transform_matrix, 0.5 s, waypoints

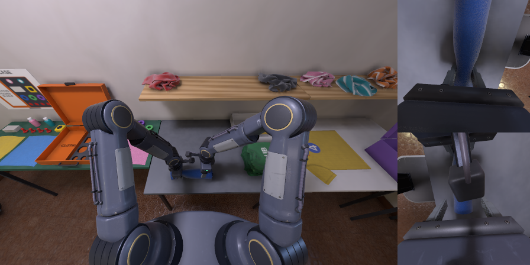R 397 -20 91, 7 11 -99, 100 4 7, 82. L 397 106 24, 7 -10 -99, -100 -4 -7, 34. Base. Head 0 48. Camera 52 1 773, 67 0 -74, 0 -100 0
right matrix: -0.052 0.996 0.067 0.397 0.993 0.045 0.111 -0.020 0.107 0.072 -0.992 0.091; gripper: 0.082
left matrix: 0.033 -0.997 0.073 0.397 -0.994 -0.040 -0.102 0.106 0.105 -0.069 -0.992 0.024; gripper: 0.034
base: 0.000 0.000 0.000
head: 0.002 0.837

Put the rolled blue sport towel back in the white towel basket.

right matrix: -0.050 0.997 0.064 0.397 0.993 0.043 0.110 -0.019 0.107 0.069 -0.992 0.043; gripper: 0.079
left matrix: 0.033 -0.997 0.073 0.397 -0.994 -0.040 -0.101 0.106 0.103 -0.069 -0.992 0.023
head: 0.005 0.836
